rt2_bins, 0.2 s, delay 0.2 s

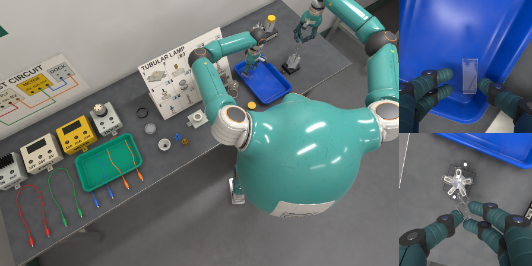R 579 -156 176, -7 5 -100, 59 81 0, 1, tips 0 -11 146, 12 11 147, -12 4 145. L 500 83 53, 2 -1 -100, -78 63 -2, 31, tips 0 24 145, 12 -23 147, -12 -24 147. Base. Camera -281 307 1074, 39 4 -92, -1 -100 -5

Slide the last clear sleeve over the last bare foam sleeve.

0 128 127 120 130 128 125 254 128 128 128 128 128 128 128 128 128 132 126 122 127 128 131 193 128 128 128 128 128 128 128 128 128 128 128 128
